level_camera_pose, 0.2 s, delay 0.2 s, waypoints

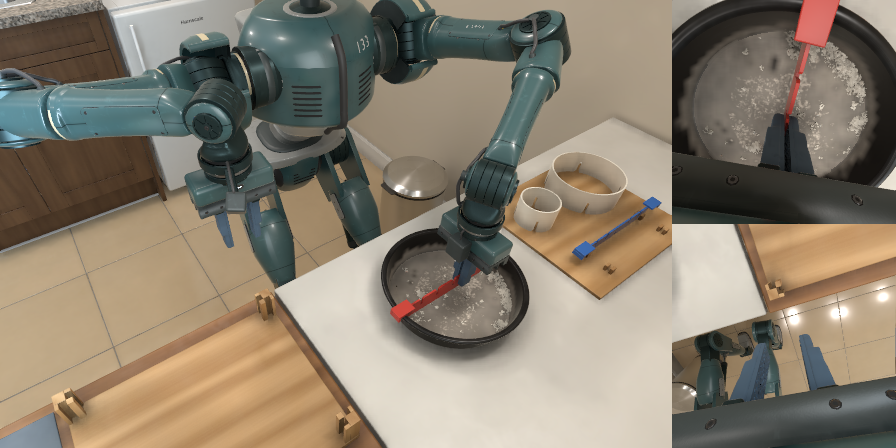R -140 496 484, 1 100 0, -86 1 -50, 34. L 225 622 503, 0 100 0, 56 0 -83, 2. Base. Camera 663, 0 70 71, 100 -1 0
R465624371501600500414501450034 L556655376500600500556500417002 B500500500

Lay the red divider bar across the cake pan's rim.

R465624371501600499414501450034 L556656376501600500556500417020
